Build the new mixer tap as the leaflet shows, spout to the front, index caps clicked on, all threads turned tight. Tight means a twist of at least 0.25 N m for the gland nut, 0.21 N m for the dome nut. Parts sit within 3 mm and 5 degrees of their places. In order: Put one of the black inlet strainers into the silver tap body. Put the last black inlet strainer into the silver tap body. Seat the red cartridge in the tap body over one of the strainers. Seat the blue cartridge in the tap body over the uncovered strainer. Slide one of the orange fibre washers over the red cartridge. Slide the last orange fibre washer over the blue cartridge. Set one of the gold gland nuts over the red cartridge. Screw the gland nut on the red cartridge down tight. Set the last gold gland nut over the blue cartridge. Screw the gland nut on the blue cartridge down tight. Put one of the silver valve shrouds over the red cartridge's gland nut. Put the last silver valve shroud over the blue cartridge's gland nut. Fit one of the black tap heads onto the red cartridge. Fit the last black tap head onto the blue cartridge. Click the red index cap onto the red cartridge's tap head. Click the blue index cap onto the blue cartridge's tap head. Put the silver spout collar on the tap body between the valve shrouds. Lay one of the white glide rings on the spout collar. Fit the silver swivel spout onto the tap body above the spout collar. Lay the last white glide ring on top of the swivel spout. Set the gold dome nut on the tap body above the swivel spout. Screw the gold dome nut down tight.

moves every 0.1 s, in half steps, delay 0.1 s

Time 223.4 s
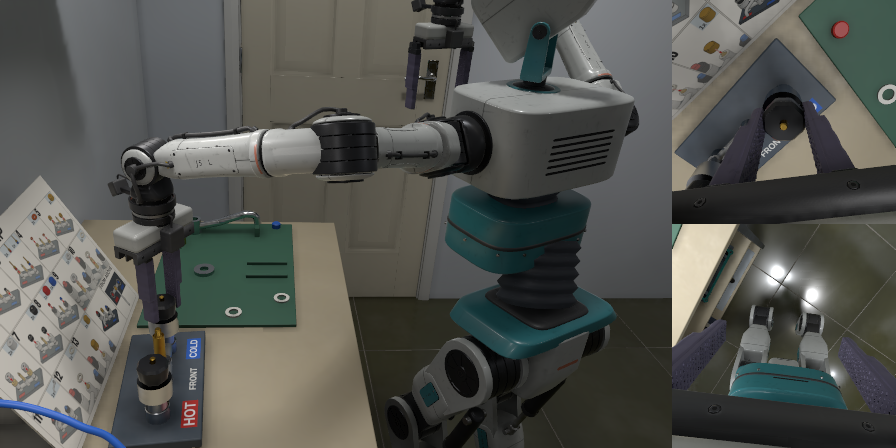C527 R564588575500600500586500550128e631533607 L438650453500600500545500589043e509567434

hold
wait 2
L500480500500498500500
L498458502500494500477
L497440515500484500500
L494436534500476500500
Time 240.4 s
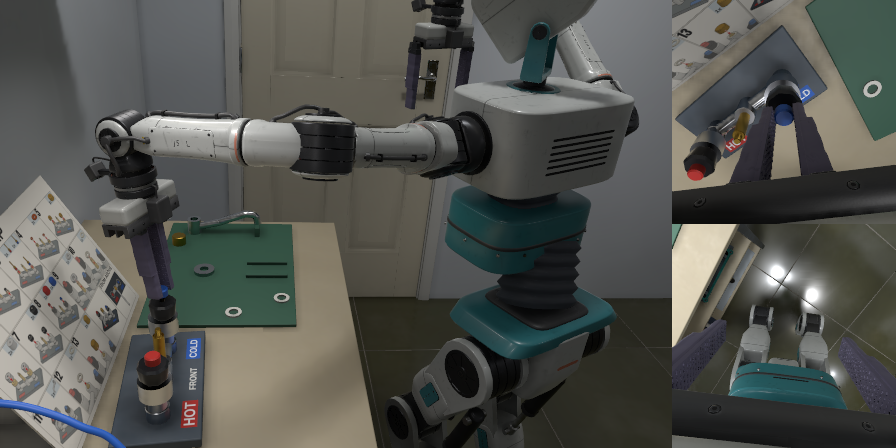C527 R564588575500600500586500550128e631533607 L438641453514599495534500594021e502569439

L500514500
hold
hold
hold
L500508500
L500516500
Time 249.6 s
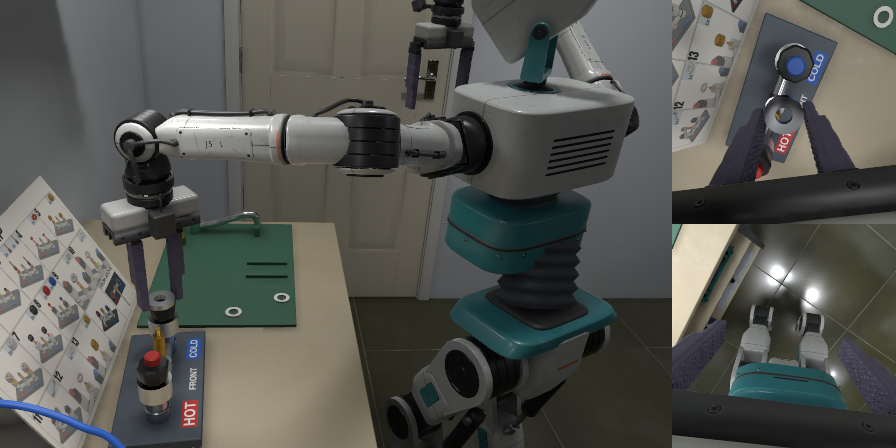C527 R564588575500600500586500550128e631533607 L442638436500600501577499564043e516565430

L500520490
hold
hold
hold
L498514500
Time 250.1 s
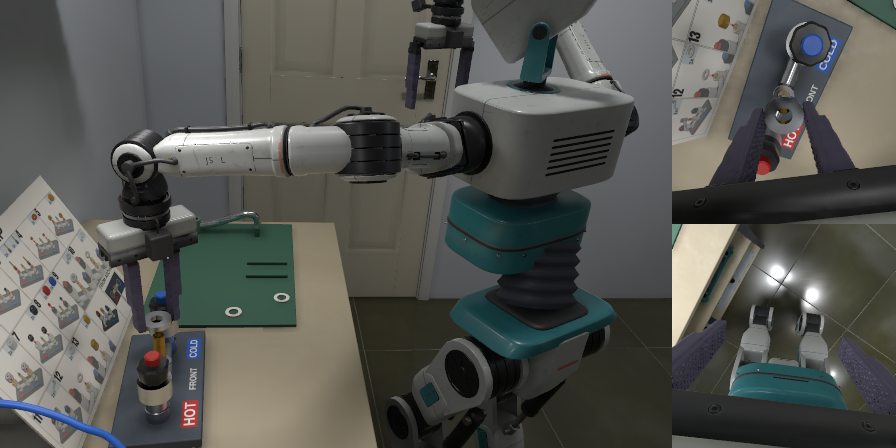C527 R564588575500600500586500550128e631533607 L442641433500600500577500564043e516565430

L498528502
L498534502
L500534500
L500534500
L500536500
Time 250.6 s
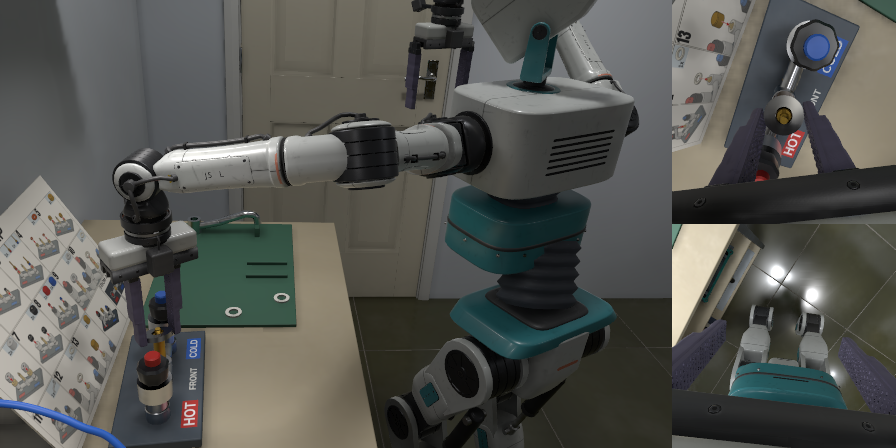C527 R564588575500600500586500550128e631533607 L442649433500600500577500564043e515568430

L498538502
L498534502
L498530502
L498526502
L498514502
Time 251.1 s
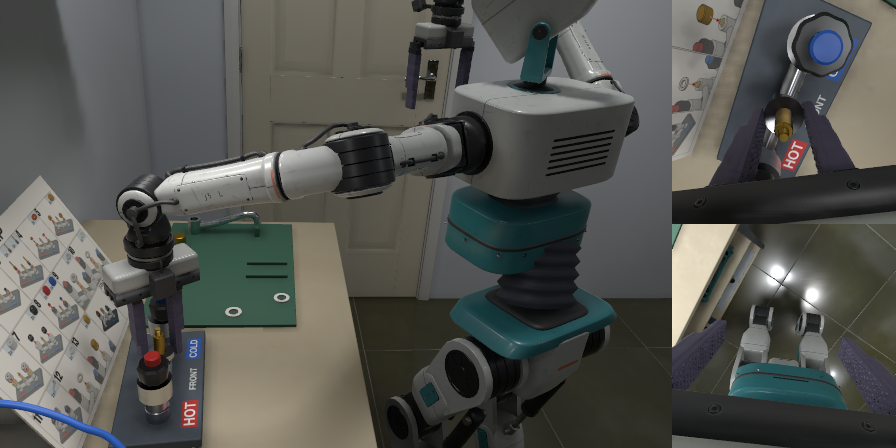C527 R564588575500600500586500550128e631533607 L442658433500600500577500564043e514570430

hold
hold
L498500502500500500510
hold
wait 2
L500500500
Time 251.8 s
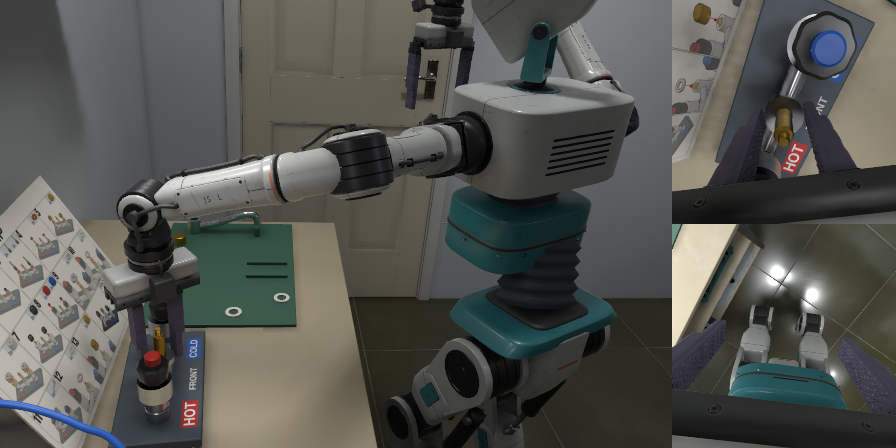C527 R564588575500600500586500550128e631533607 L442659434500600500577500564053e514571430

hold
hold
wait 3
L500482500
L500458500500498500489
L503432506500490500500
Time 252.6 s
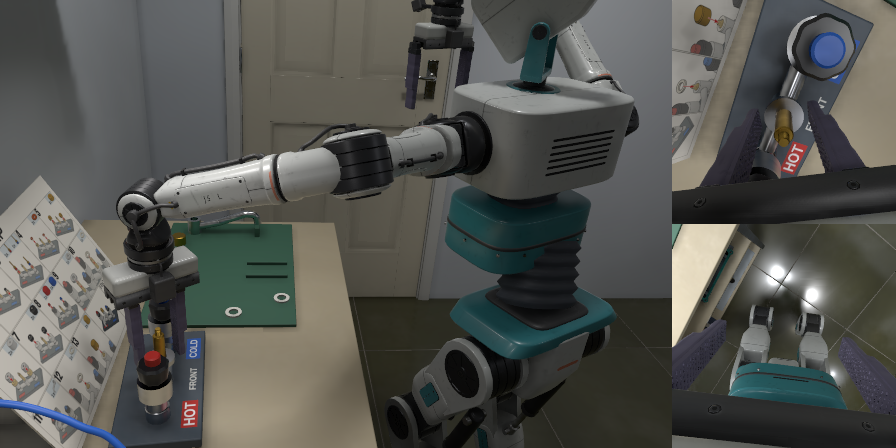C527 R564588575500600500586500550128e631533607 L441658434500600500577500564053e514570430

L507414515502480500500
L515420538500476500500
L526440562500474500500
L535472589500472500500
L542502604502470498500
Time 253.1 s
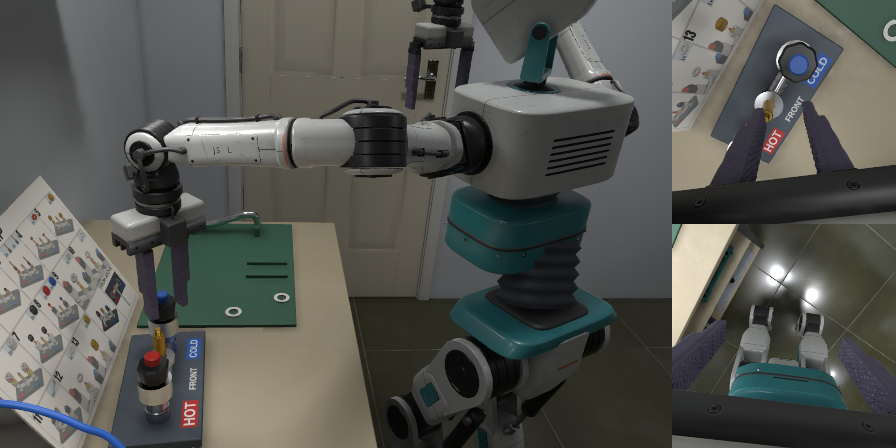C527 R564588575500600500586500550128e631533607 L446637444499600500562501579042e520561430

L545528607502468498500
L543548606502468500500
L542562602502468500500
L538570594502468500500
L532572581502470500500
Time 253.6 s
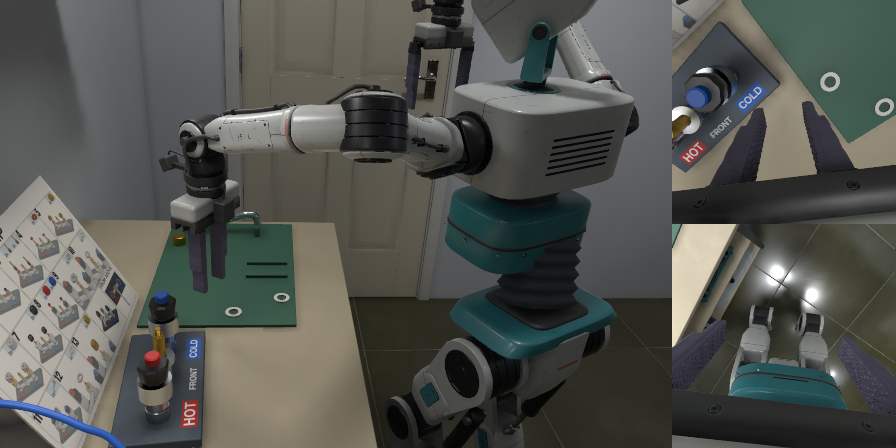C527 R564588575500600500586500550128e631533607 L456647471500600499539501592042e517559432

L527570564502474500500e461520518
L518556539502482500500e472520512
L508540519502488500500
L503520507
L500506502500498500500
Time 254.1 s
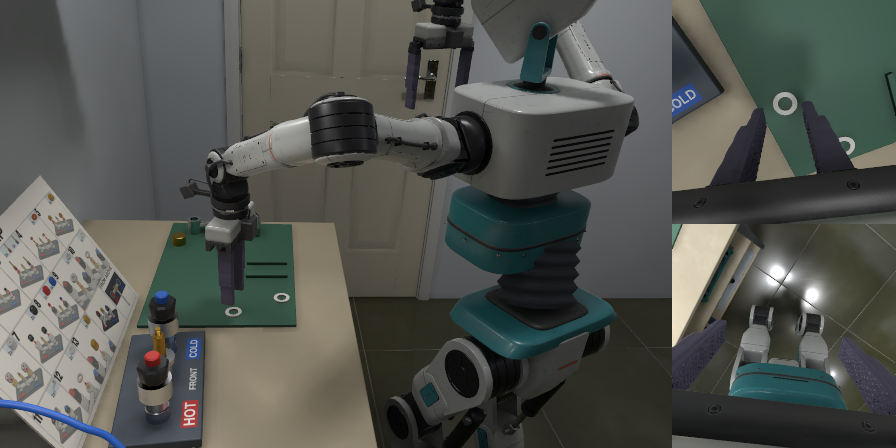C527 R564588575500600500586500550128e631533607 L462663486500600500518500598042e508562436

L500500500
hold
L500500500
L498508498
L498520498
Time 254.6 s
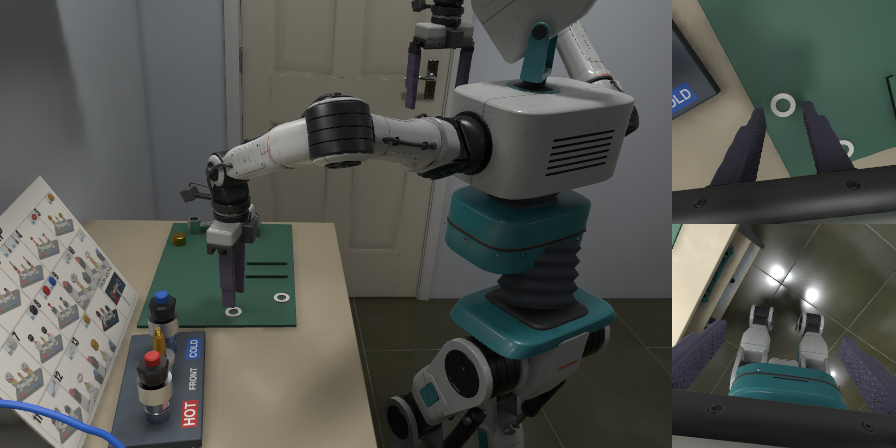C527 R564588575500600500586500550128e631533607 L462665486500600500518500598042e507563437

L500530498
L500534500
L500528500
L500520500500500500460
L500512500500500500460
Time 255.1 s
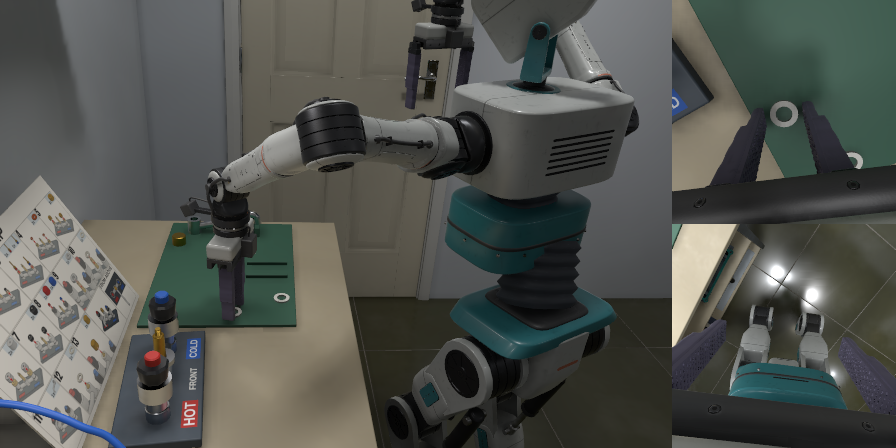C527 R564588575500600500586500550128e631533607 L462672486500600500518500598042e505565438

L500504500500500502460
hold
hold
L500500498500500498490
L500500498500500500490
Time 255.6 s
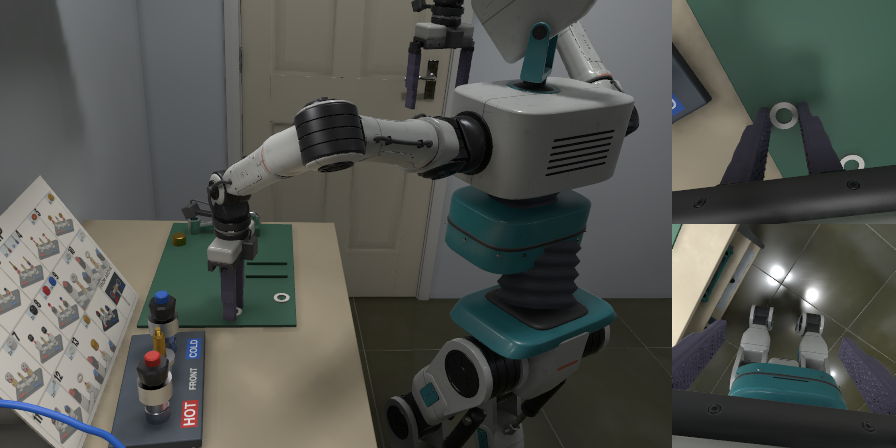C527 R564588575500600500586500550128e631533607 L462673486500600500518500598031e504565438

L498500500500500500490
hold
hold
hold
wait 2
L500482500500502500500
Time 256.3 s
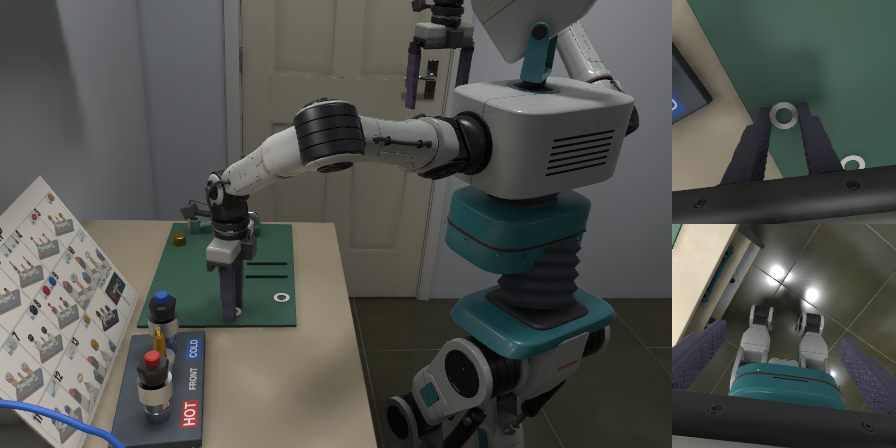C527 R564588575500600500586500550128e631533607 L462673486500600500518500598031e504565438

L499458496500504500500
L492432481500510500500
L485414462500516500500
L476410439500520500500e550484472
L468416419500520500500
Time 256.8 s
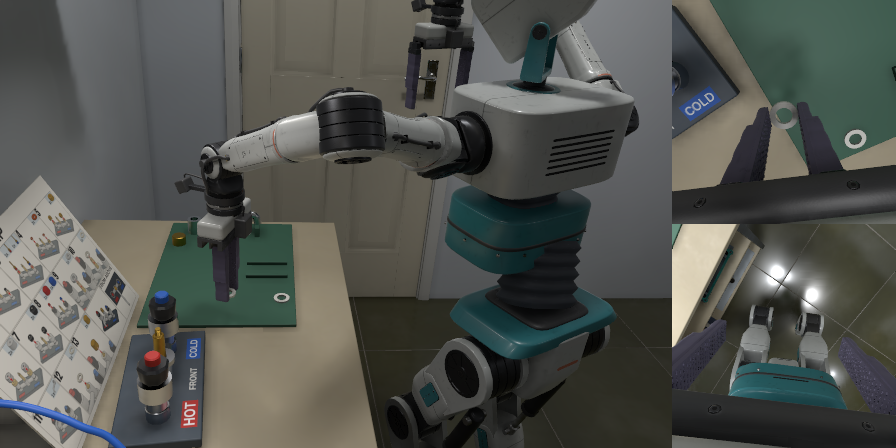C527 R564588575500600500586500550128e631533607 L459654477499600500529500596031e514560433

L462428406500520498500
L458440396500522498500
L455454391500522500500
L454466389498522500500
L457484394496520501500
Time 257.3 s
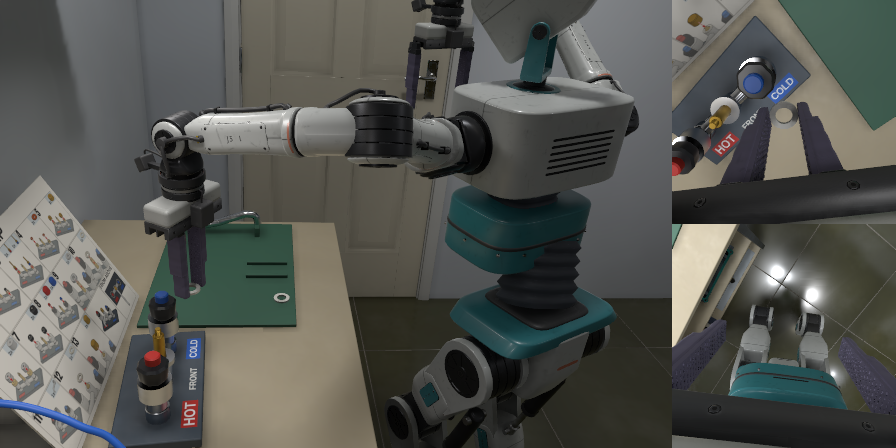C527 R564588575500600500586500550128e631533607 L448638449500600501548499588031e519560430

L462500408498518500500
L471516436498514502500
L485526466496510503500
L493518487
hold
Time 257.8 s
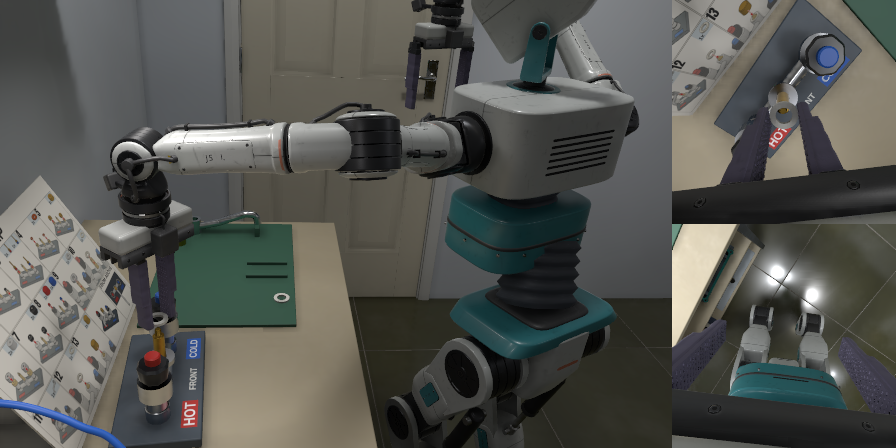C527 R564588575500600500586500550128e631533607 L442641434500600500557500582031e516564430

hold
hold
L500518500
L500534502
L500540502
